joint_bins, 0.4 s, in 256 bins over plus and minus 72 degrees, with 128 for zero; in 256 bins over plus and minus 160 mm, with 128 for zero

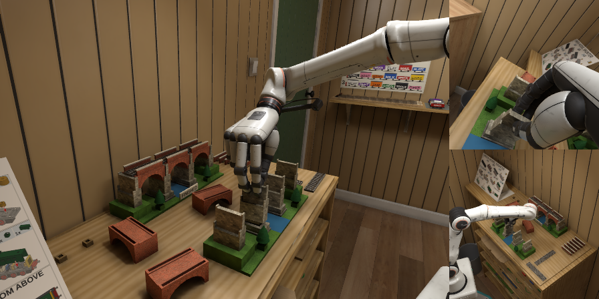R joints -6 17 94 14 105 -142, 505 226 124, -15 18 -97, -26 94 21, 5, tips 21 51 176, 35 76 178, 9 79 178, -14 61 79, -31 59 72. Torso joints 423. Base. Camera 72 667 417, 74 -59 -32, -62 -79 2

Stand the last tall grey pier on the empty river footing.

122 121 133 127 115 137 0 128 128 128 128 128 128 128 128 128 128 128 128 128 128 128 128 128 128 128
